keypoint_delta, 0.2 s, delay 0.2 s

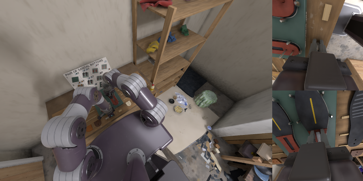R -255 850 442, -4 100 5, 82 0 57, 21. L -227 870 242, 0 100 0, 56 0 -83, 11. Base. Camera 902, 1 86 51, 100 -1 0

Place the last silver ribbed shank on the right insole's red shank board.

R508466499495500503495501503 L489470508497501510506501490 B500500500
